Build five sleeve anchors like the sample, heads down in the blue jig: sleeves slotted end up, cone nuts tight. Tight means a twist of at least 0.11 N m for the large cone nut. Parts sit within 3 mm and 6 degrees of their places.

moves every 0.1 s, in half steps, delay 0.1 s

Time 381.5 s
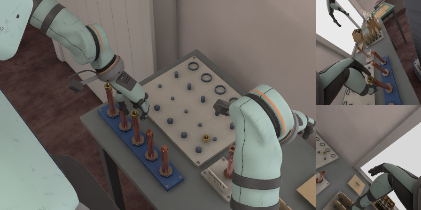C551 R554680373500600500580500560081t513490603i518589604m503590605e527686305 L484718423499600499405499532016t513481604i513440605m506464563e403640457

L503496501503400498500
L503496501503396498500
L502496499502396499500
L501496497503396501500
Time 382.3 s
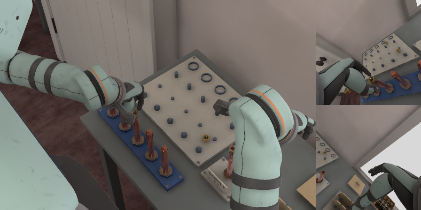C551 R554680373500600500580500560081t513490603i518589604m503590605e527686305 L484718424501600499454499411016t513481604i513440605m506464563e404682432

L498498497501484502500
L499498498501494502500
hold
hold
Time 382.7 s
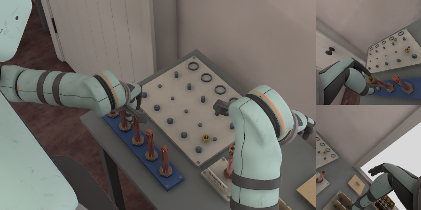C551 R554680373500600500580500560081t513490603i518589604m503590605e527686305 L484718424500600500468500405016t513481604i513440605m506464563e407688426

L499496498500504500500t500498500i500501500
L499496498500506500500t500495500i500504500
L499498498500508500500
L499498498500508500500t500495500i500504500
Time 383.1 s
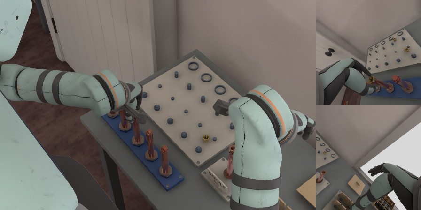C551 R554680373500600500580500560081t513490603i518589604m503590605e527686305 L484718424500600500466500406014t513479604i513441605m506464563e407687427

L499496498500508500500t500496500i500504500
L497496499500508500500t500496500i500504500
L499498498500512500500t500496500i500504500
L499498498500518500500t500501500i500505500
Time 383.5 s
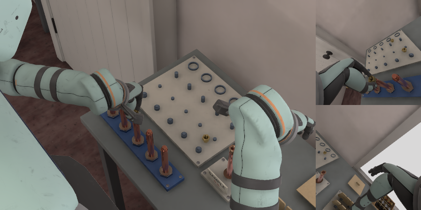C551 R554680373500600500580500560081t513490603i518589604m503590605e527686305 L484718424500600500460500408007t513474605i513446605m506464563e406685429

L499498498500536500500t500497499i500503499e484448553
L499498498500558500500t500493498i501506498m500500498
L498498501500582500500t501487496i502509496m500500497
L497498499498600501500
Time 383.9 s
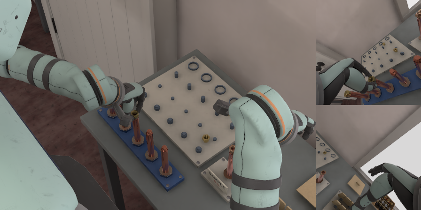C551 R554680373500600500580500560081t513490603i518589604m503590605e527686305 L484718424500600501437500423006t513474605i513448605m506464562e403675439

L499496498498608501500t500489497i501510497m500500497
L499496498497610499500m500500497
L498498497497606499500
L498498497497600499500m500500497
